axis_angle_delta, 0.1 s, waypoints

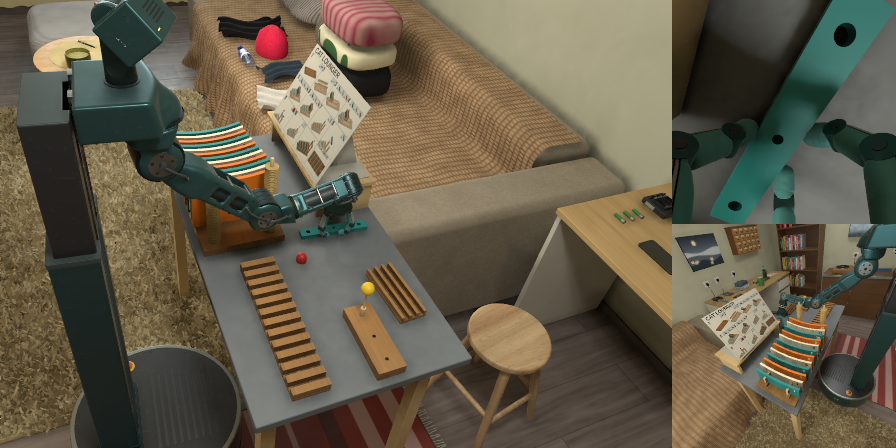R 591 172 782, 0 0 -100, 0 -100 0, 40, tips 0 -32 152, 23 13 151, -23 13 151. Base. Camera 27 -1074 2014, 31 68 -66, 94 -32 11

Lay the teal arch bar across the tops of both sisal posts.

position: 0.1 -1.7 2.7; rotation: -0.33 0.10 -0.94 0.7; gripper: 2.6; thumb: 0.0 1.1 -0.3; index: -0.3 -0.7 -0.2; middle: 0.3 -0.7 -0.2
base: 0.0 0.0 0.0
